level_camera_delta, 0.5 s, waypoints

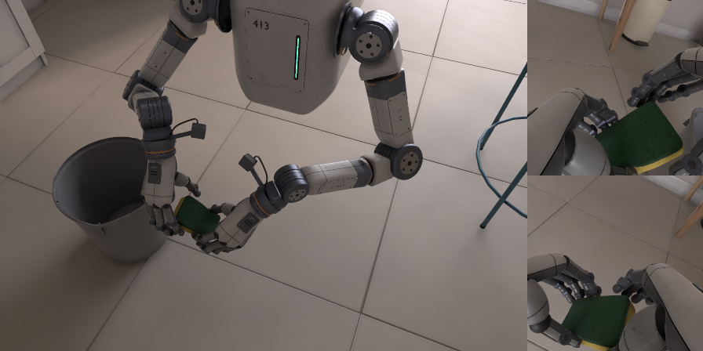R -173 741 503, 34 94 3, -34 15 -93, 80, tips 15 0 125, 21 94 126, 4 94 125, -12 95 122, -27 96 107. L -140 778 489, -73 59 36, 36 -13 93, 46, tips 16 -11 125, 21 -73 126, 4 -72 125, -13 -67 122, -28 -67 109. Camera 1079, -1 78 63, 100 1 0

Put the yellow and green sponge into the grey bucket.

R501504500500500500478t500511500i500488500m500487500r500487500l500488502 L500500500500500500485t500493500i500503500m500503499r500502500l500500500
